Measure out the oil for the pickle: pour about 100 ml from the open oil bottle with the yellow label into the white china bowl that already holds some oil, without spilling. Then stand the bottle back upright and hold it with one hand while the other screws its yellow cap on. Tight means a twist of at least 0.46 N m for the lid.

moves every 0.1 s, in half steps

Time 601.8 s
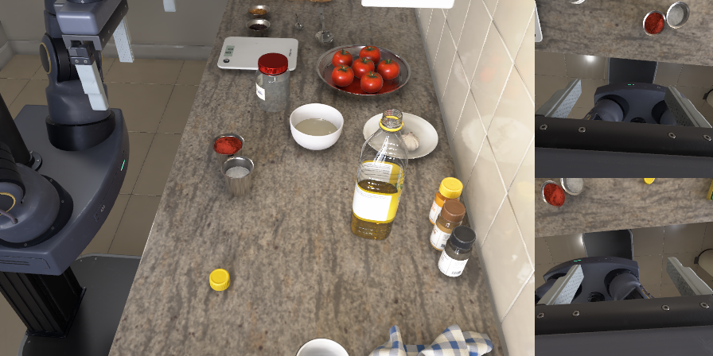C545 R446599398500600500491500400110e377566371 L459599469500600500491500400110e400564514

R498498501 L498498501
L504502498498502496500
L510508492496502493500
R496500500 L524518485491506487500
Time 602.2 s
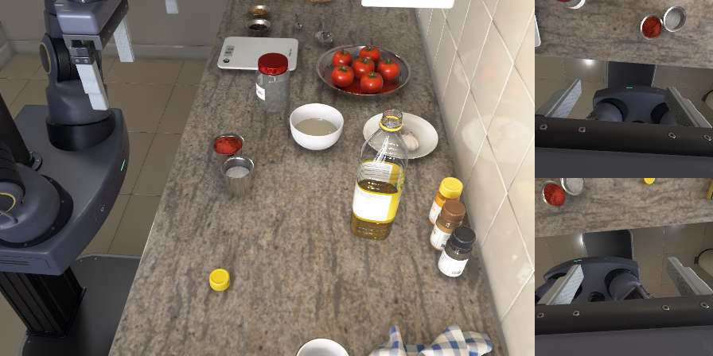C545 R446599398500600500491500400110e377566371 L461600468503600498490498401110e400564514

L539526476486508478500
L550532470482510471500
L552534467481512469500
L556536465478514469500
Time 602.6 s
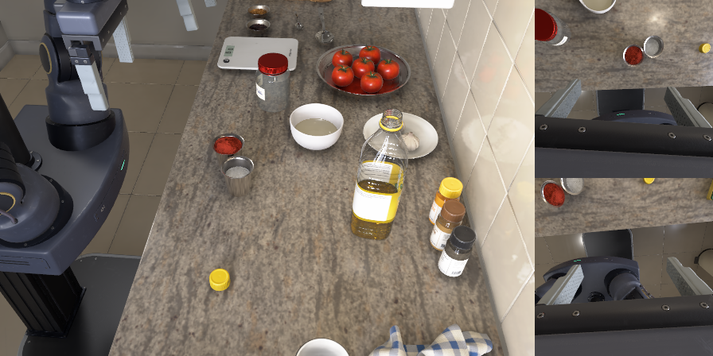C545 R446599398500600500491500400110e377566371 L472607461521596485480489403110e398565517

L556536465478512469500
L557534466478512469500
L557532466480512468500
L556534465479512466500
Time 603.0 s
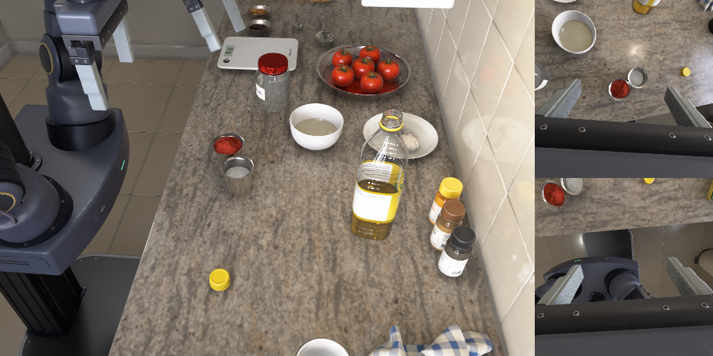C545 R446599398500600500491500400110e377566371 L484615454540586468468480407110e398565519

L555534463478512469500
L553532464478512469500
L556532465478514469500
L554530466478514469500
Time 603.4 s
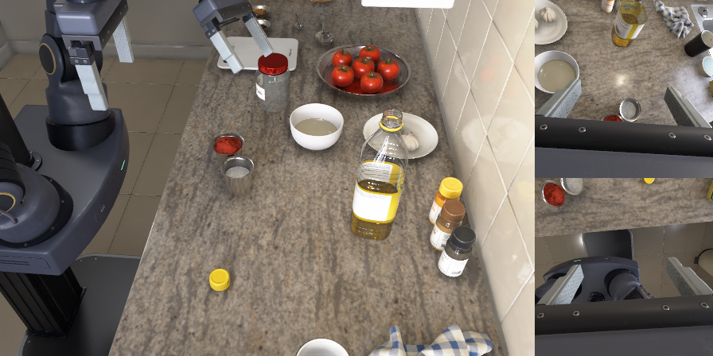C545 R446599398500600500491500400110e377566371 L496622446553570451454475415110e400565518

L552530467480512468500
L551530465480510468500
L551532460483508468500
L550532454488500470500
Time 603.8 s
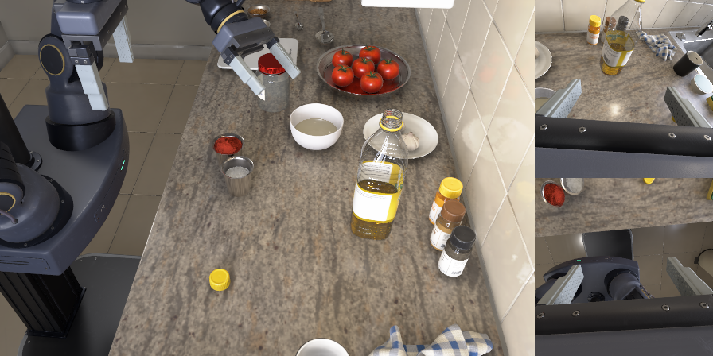C545 R446599398500600500491500400110e377566371 L507628438563550440443476421110e411568517

L547532444495490471500
L542530431502482474500e552508416
L537530422505476477500e536504380
L536530421509472475500
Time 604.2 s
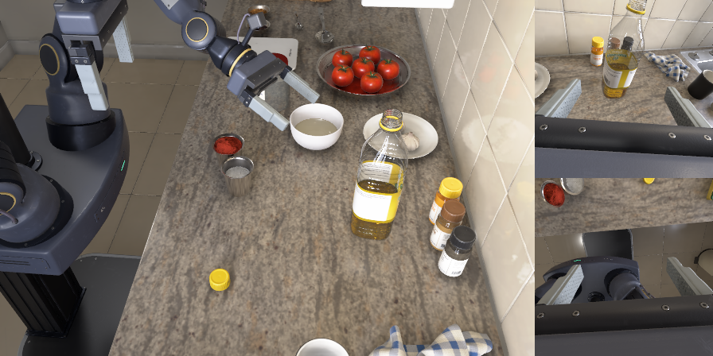C545 R446599398500600500491500400110e377566371 L516635424578538450451487414110e423570503

L536528421511472474500
L537530430508472477490
L540534439506472481500
L539538455504476486500
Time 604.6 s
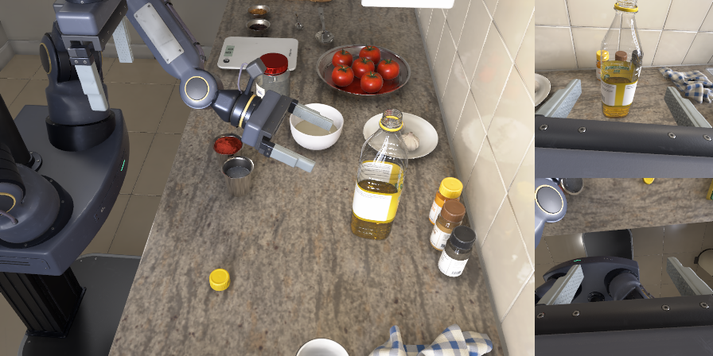C545 R446599398500600500491500400110e377566371 L525642410591527469468498405110e427576474

L538542474503480494500
L531536490501484497500
L521526497499488498500
R497498504 L512514500
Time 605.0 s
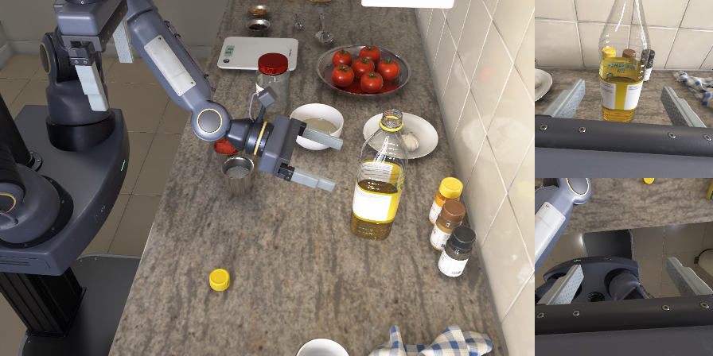C545 R446599398500600500491500400110e377566371 L531650407594526479478500402100e430585461

L504504503500498500500
hold
L498498501
hold
L504502500500500500495
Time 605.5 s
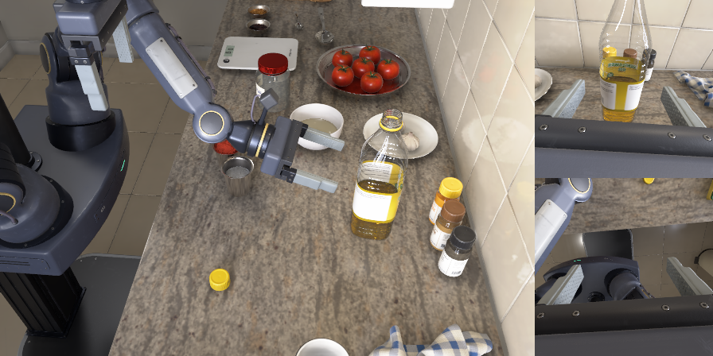C545 R446599398500600500491500400110e377566371 L532650407594526479479500402100e431586460

L513510499
L532522496
L551536493500500500496
L562544489
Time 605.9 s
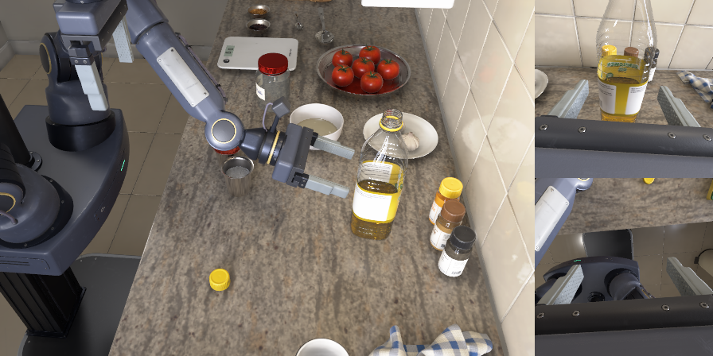C545 R446599398500600500491500400110e377566371 L538655406594526480479500402091e435591458

L567544488
L560532490
L550518491
L535506492499500498495
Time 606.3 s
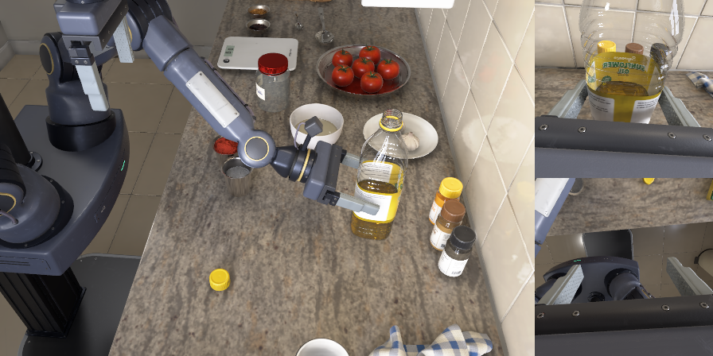C545 R446599398500600500491500400110e377566371 L551662403594526480479500402091e443603454

L523500496
L512498500500500500495
L504496503
L498496501500500500495
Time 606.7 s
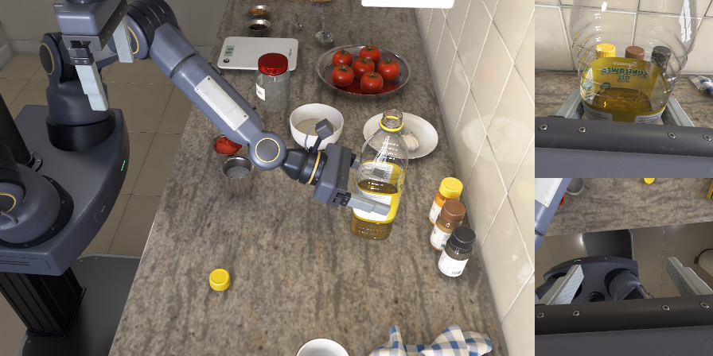C545 R446599398500600500491500400110e377566371 L555662402594526480479500402081e445606453

L498498501
L497498499500500500495
hold
L498498501500500500495
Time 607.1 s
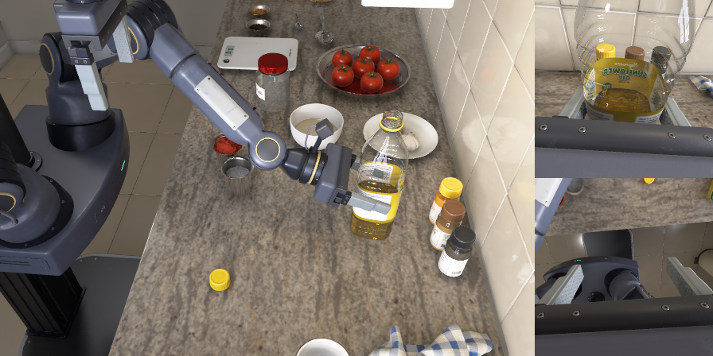C545 R446599398500600500491500400110e377566371 L555662402594526480479500402075e445606453

hold
hold
L496498502500500500495
L496494502
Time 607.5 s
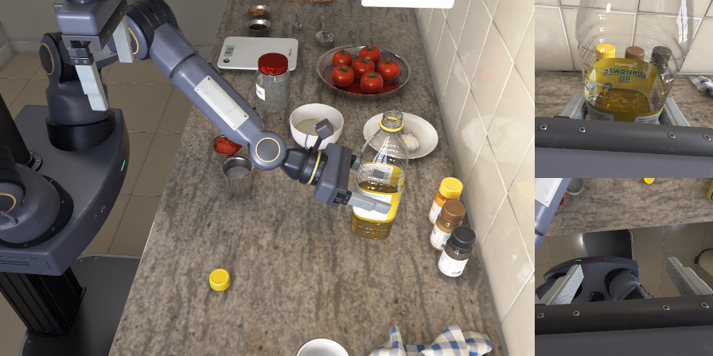C545 R446599398500600500491500400110e377566371 L555662402595526480479500402073e445606453

L498488501500500500504
L498474501
L499456503
L497456504
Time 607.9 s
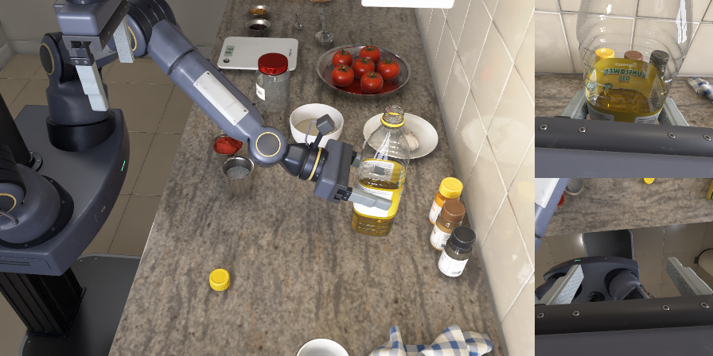C545 R446599398500600500491500400110e377566371 L555658402594526480479500402072e444604454

L497472504499500498500
hold
hold
hold
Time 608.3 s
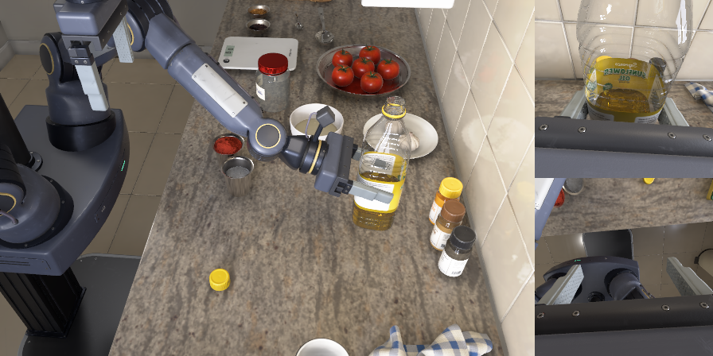C545 R446599398500600500491500400110e377566371 L555655402594526480479500402072e443602454

L497496504
R498500501500500500460
R501506497500494500460 L497494506496498500500
R505516493500488500460 L495494507489496501500
